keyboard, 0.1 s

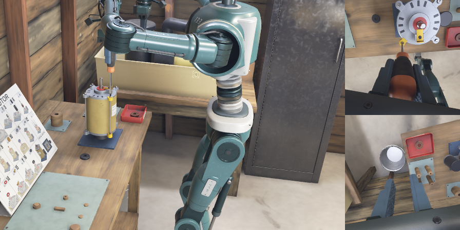R -91 537 1941, 1 100 1, -11 1 -99, 25. L -191 552 1590, 0 100 0, 41 0 91, 29. Base. Camera 921, 3 43 90, 100 -7 0

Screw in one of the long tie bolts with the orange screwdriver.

L> d1 e10 x28
